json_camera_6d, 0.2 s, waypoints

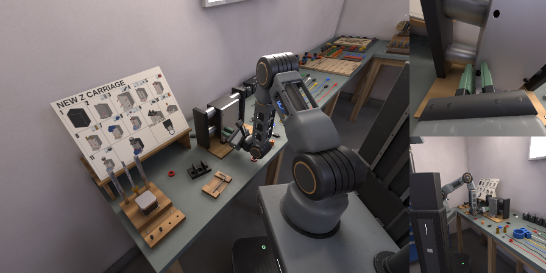R 101 -22 928, -71 -38 60, 61 -75 24, 15. Base. Camera 637, -8 -79 -61
{"arm": {"position": [0.101, -0.022, 0.928], "rotation": [-0.357, -0.533, -0.767, 0.611, -0.754, 0.239], "gripper": 0.015}, "base": [0.000, 0.000, 0.000]}

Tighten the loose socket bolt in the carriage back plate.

{"arm": {"position": [0.101, -0.022, 0.928], "rotation": [-0.598, -0.124, -0.791, 0.379, -0.915, -0.142], "gripper": 0.024}, "base": [0.000, 0.000, 0.000]}
